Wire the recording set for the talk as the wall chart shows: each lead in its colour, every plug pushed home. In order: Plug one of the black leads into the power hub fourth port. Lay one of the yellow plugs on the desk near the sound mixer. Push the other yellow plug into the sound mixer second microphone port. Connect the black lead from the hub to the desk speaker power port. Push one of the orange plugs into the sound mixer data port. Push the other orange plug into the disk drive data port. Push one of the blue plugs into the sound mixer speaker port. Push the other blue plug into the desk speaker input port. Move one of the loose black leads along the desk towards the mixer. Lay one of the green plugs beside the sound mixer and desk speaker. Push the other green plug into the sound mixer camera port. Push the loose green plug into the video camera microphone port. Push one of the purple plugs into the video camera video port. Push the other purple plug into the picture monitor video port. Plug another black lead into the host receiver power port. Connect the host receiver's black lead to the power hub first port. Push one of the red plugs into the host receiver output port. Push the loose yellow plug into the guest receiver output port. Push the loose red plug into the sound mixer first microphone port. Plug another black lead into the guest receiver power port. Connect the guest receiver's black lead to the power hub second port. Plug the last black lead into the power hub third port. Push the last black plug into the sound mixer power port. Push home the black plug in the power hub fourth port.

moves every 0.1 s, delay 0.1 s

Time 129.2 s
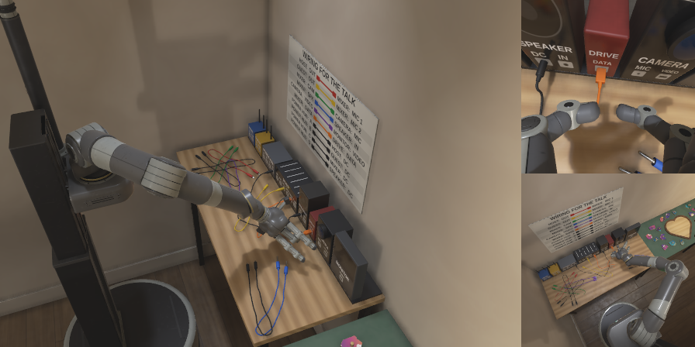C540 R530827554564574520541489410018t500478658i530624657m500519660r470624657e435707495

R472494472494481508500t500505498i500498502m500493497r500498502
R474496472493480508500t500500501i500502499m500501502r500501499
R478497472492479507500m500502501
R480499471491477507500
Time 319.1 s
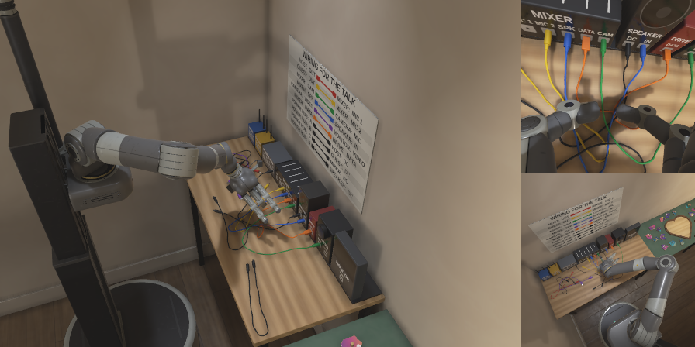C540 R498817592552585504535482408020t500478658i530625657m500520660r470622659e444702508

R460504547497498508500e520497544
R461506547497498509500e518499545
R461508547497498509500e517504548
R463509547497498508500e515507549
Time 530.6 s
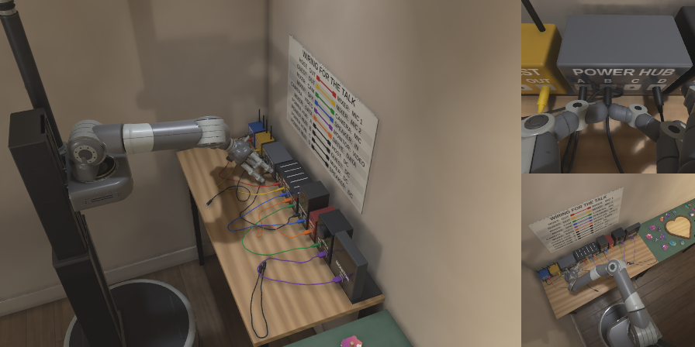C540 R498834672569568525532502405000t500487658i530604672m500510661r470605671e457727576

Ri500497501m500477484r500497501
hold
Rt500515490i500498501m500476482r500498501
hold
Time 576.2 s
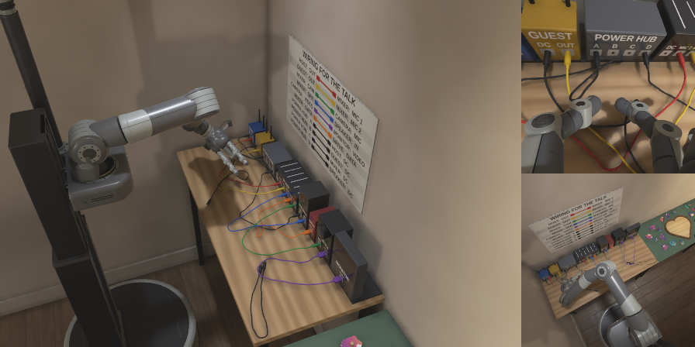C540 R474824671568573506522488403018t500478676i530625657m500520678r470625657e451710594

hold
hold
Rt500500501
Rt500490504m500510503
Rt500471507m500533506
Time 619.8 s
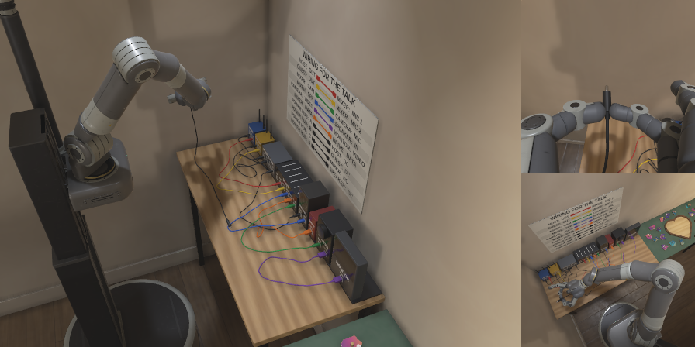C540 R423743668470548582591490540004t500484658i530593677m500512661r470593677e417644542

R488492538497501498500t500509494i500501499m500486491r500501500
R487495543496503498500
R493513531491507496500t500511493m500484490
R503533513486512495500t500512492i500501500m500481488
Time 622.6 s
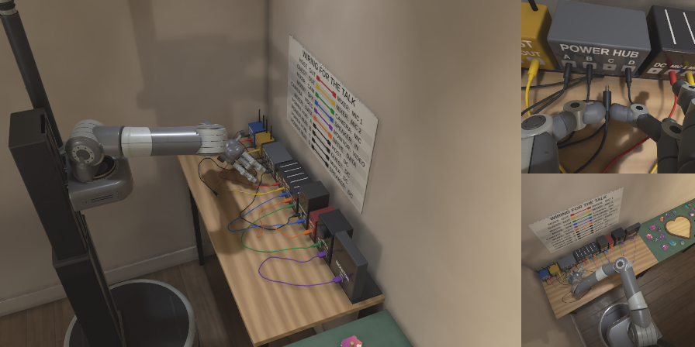C540 R491829660569571516531491405004t500484658i530595676m500512661r470594677e459728567

R511509503
R504503501
Rt500517490i500499500m500474482
Rt500513492i500497501m500479486r500497501
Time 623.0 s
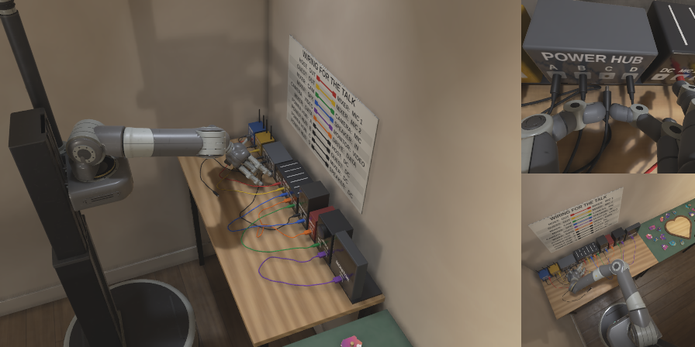C540 R497834662571569513527490404004t500484658i530595676m500512661r470594677e458733570

Rt500510495i500495502m500484491r500496502
Rt500509495i500498501m500485492r500498501
Ri500501500r500501500
Rm500485491r500502499
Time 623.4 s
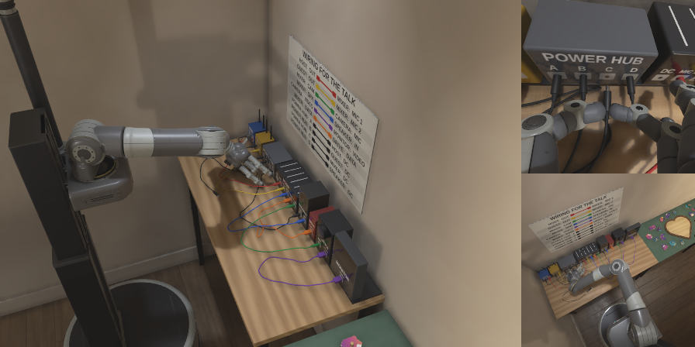C540 R497834662571569513528490404004t500485659i530591678m500511661r470591678e458733570

hold
hold
R505501502503501503500t500510494i500501499r500501499
R510502503506502505500
R510501502m500484490r500501499
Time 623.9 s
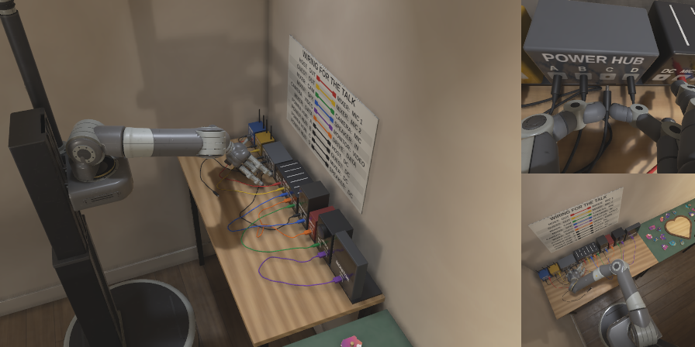C540 R498834663569571515527494404004t500484659i530593677m500511661r470593677e458733569

R506500502502500501500i500501500m500485491
R505499503
R506500503
R504500502
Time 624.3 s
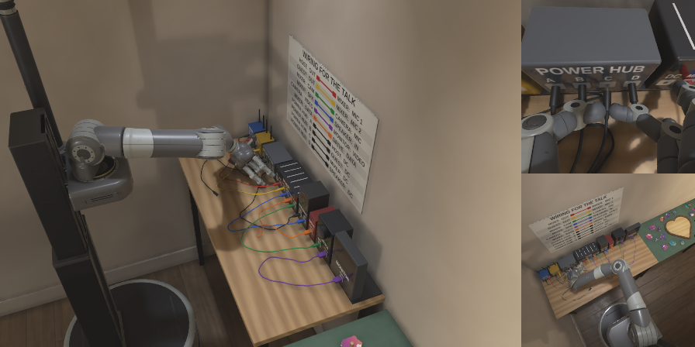C540 R501834664568572516526497404004t500484659i530595676m500511661r470594676e458733568

Rm500484490
Rt500512493m500481488
Rt500514492m500479486
Rt500515490m500476484
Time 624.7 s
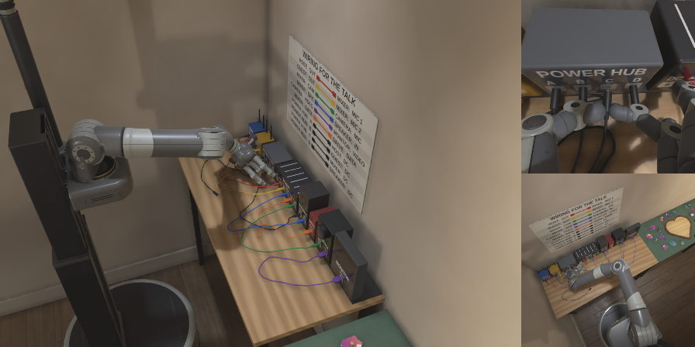C540 R501835664568572516526497404004t500485659i530594676m500511661r470594676e458733569

Rt500517489m500474482
Rt500518488m500472480
hold
hold
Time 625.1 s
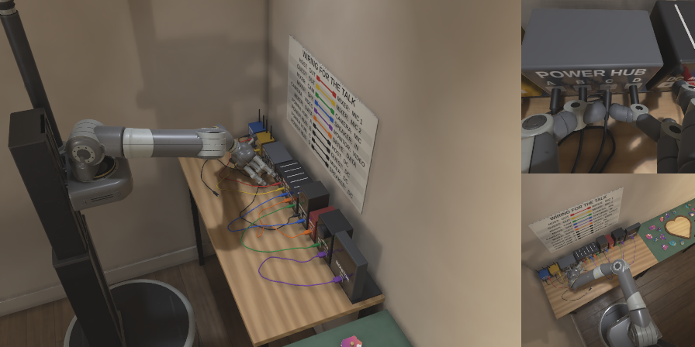C540 R501835664568572516526497404004t500485659i530594676m500511661r470594676e458733569

hold
hold
hold
hold
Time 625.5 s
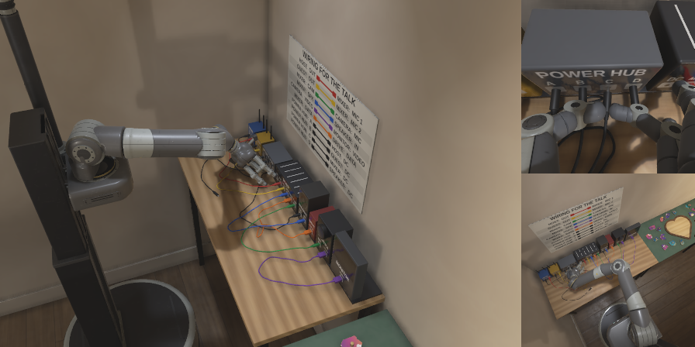C540 R502835664568572516526497404003t500485659i530594676m500511661r470594676e458733569

R500499499
R499499498
Rm500474482
R500500499t500514491i500497501m500479486r500497501
R501500500t500511493i500495502m500484490r500496502
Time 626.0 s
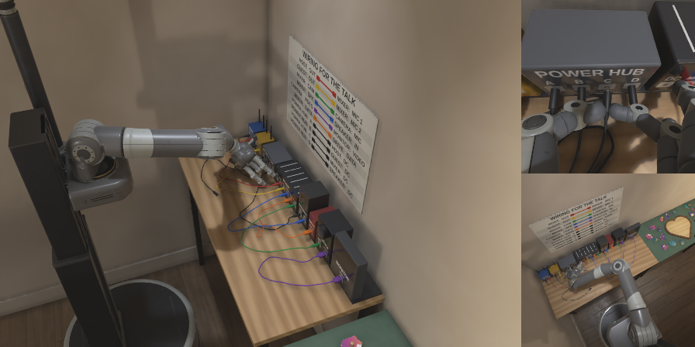C540 R501834664568572516526497404004t500485659i530594676m500511661r470594676e458733568

R502500500t500510494i500498501m500485491r500498501
R503500500i500501500r500501500
R504500500t500512493m500483490
Rt500513491i500502499m500480487r500502499
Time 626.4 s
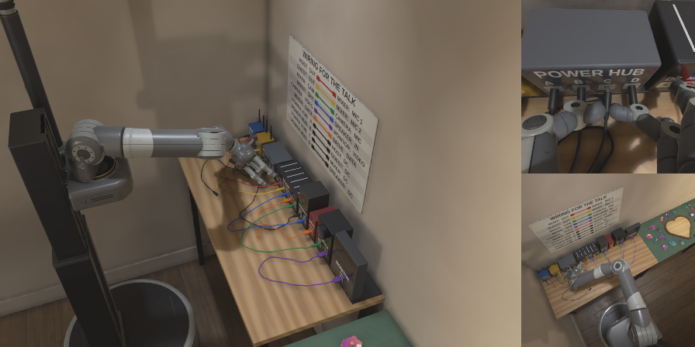C540 R502835664568572516526497404004t500485659i530593677m500511661r470592677e458733569

Rt500515490m500478485r500502499
Rt500516489m500476483
Rt500518488m500473481
Rt500519487m500472480
R500500499
R497500499500501501500
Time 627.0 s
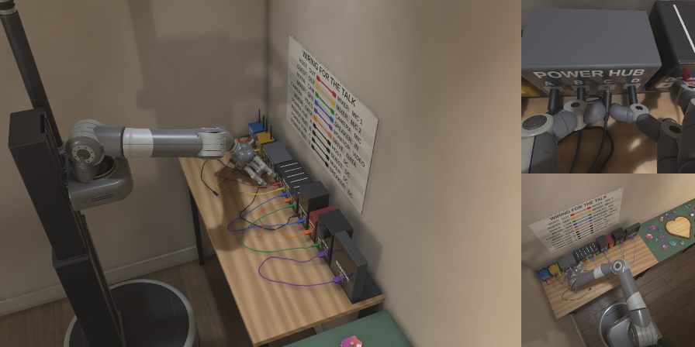C540 R502835664568572516526497404004t500485659i530594677m500511661r470594676e458733569

R497499501498503507500t500517488m500474482e500498503
R498498503496505512500t500514490i500498501m500479486r500497501
R500498504497504509500t500511493i500496501m500484490r500496502
R502499503i500498501r500498501
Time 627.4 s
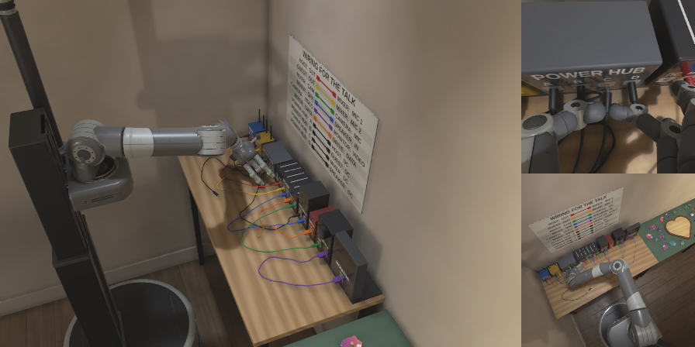C540 R501834664560579511522497402004t500485659i530593677m500511661r470593677e458731570

R505500501t500510493m500485491
R506500501i500502499r500502499
Rt500511493i500502499m500484490r500503499
R503500501t500512492i500502499m500481488
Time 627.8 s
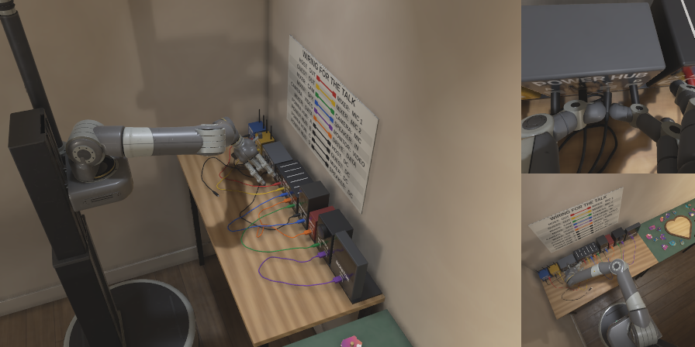C540 R502834665559580510521497402004t500485659i530592677m500512662r470592677e458731571

Rt500514491m500479486
Rt500515490m500476484
R503500500501500500500t500518488i500501500m500473481
R503500498503501500500t500518487m500472480
R504500496505502501500
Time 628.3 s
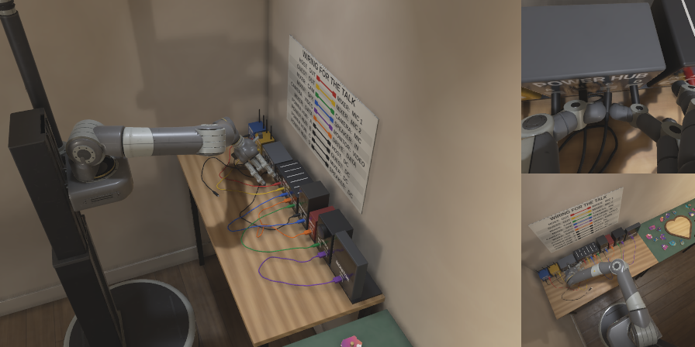C540 R502834665559580512521499402004t500485659i530595676m500512662r470594676e458731570

R506500496
R507499497501501500500
R507499497
R508500498500501499500t500517489m500471478
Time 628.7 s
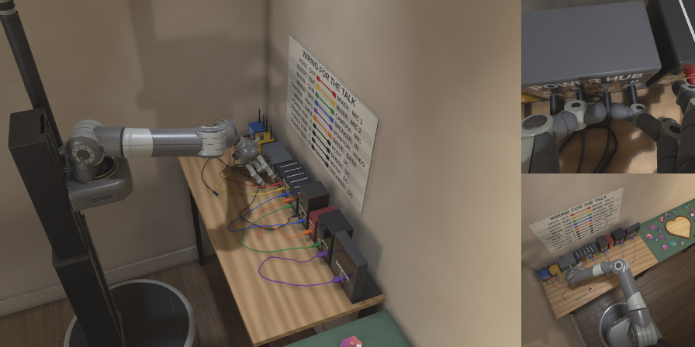C540 R503834664558581513520502402003t500486657i530595677m500512663r470594676e458731568

R507501499
R507500500
R507500501
R507499501
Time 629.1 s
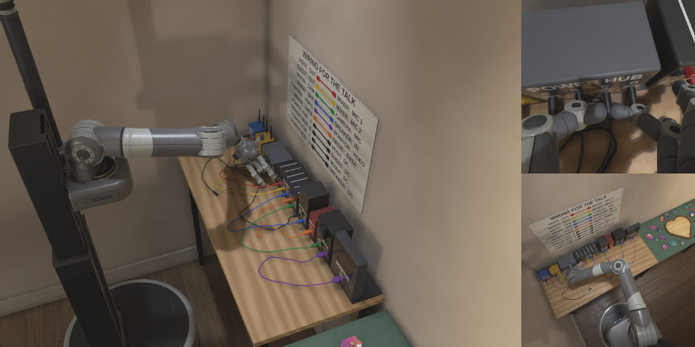C540 R503834664558580513519502402003t500486657i530594677m500513663r470594676e458731569

R508498500
Rt500516491m500470477
R510499499500502499500
R511500500500503499500
